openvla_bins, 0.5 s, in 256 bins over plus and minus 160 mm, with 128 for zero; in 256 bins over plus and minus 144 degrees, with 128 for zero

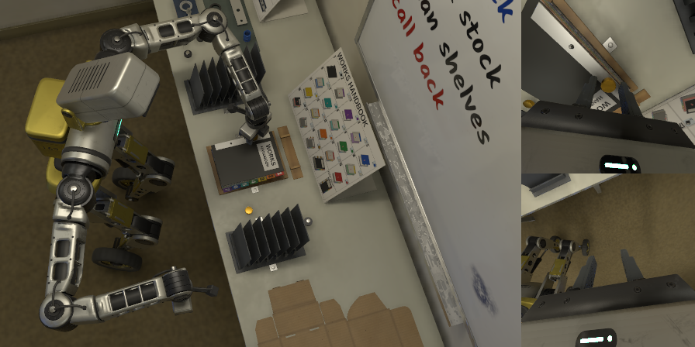R -214 339 1643, -6 34 94, 19 93 -33, 44. L -22 -126 2013, -6 34 94, 63 -72 30, 40. Base. Camera 1916, 6 -34 -94

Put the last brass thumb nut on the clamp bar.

128 128 128 128 128 128 103 130 118 98 128 127 126 92 128 128 128
